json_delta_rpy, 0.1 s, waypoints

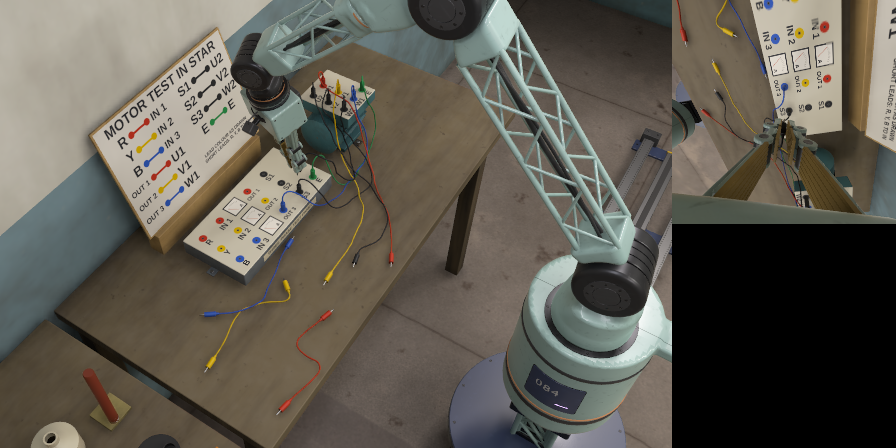R 68 -742 978, -20 8 -98, -31 -95 -1, 10. Base. Camera 1029 17 2281, -51 -35 -78, -55 83 -1

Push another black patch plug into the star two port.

{"arm": {"position": {"x": 5.1, "y": -46.6, "z": -16.4}, "rotation": {"roll": 3.4, "pitch": 13.4, "yaw": 2.4}, "grip": 0.00}, "base": {"forward": 0.2, "left": 0.1, "turn_left": 0.0}}
